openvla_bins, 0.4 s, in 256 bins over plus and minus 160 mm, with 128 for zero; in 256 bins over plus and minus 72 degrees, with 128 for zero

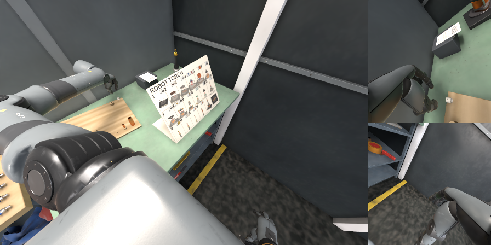R 305 459 543, -1 62 79, 64 -60 47, 96, tips 17 -13 122, 29 106 123, 6 107 125, -18 107 121. L -453 -211 784, -16 57 81, -11 80 -59, 16, tips 17 -24 124, 25 -68 125, 6 -44 75, -13 -40 66. Base. Head 40 52. Camera 1364, 0 -62 -78

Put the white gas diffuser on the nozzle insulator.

128 128 128 128 128 128 255 128 128 128 128 128 128 128 128 128 128 128 128 131 143 138 119 154 136 23 128 127 128 128 128 128 128 128 127 128 128 127 128 128 128 128 128
